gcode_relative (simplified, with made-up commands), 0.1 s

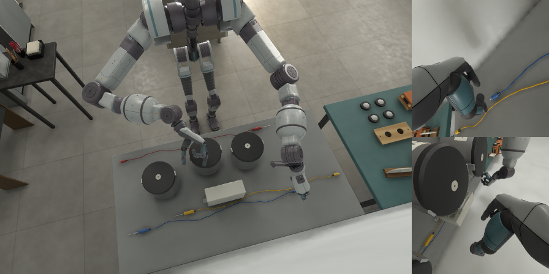R 784 -171 260, 85 -28 -45, 27 96 -7, 50, tips 21 9 154, 21 106 155, 8 54 93. L 1001 329 79, 4 33 -94, -100 -2 -5, 11, tips 24 -36 133, 26 -80 135, 8 -54 93. Base. Camera 1167 -157 1305, -43 6 -90, 24 97 -5

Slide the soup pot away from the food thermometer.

T1 G91 G1 X4.3 Y4.1 Z-7.1 A1.9 B6.0 C-2.1 S49.8
